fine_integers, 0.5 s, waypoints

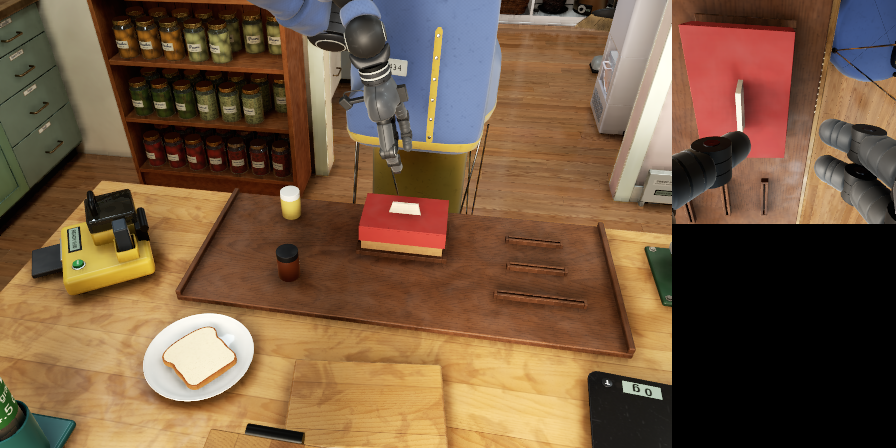R 546 18 1069, -8 25 -96, -100 -5 7, 50, tips 0 -37 176, 15 36 178, -15 35 178. Base. Camera 1587 162 1714, -76 -21 -62, -24 97 -3
54641,1782,106936,-21629,20726,3574,4979,0,-3683,17617,1517,3570,17836,-1517,3522,17823,0,0,0

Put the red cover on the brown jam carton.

52991,959,108336,-21688,20767,3648,4972,0,-3631,17632,1517,3607,17807,-1517,3473,17805,-32,53,0
